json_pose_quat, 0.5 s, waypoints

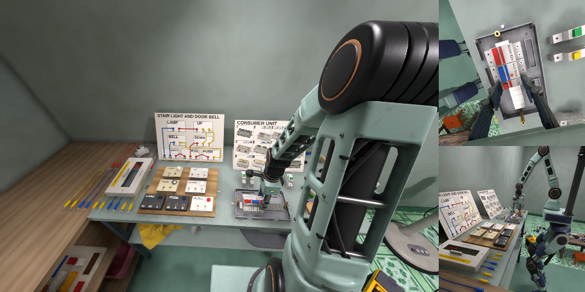R 365 -41 66, 1 0 -100, 100 0 1, 48. Base. Camera 5 139 695, 76 4 -65, 5 -100 0
{"arm": {"position": [0.365, -0.041, 0.066], "rotation": [0.002, 0.708, 0.706, 0.004], "gripper": 0.048}, "base": [0.000, 0.000, 0.000]}

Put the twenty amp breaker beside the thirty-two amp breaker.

{"arm": {"position": [0.365, -0.042, 0.073], "rotation": [0.003, 0.708, 0.706, 0.006], "gripper": 0.056}}
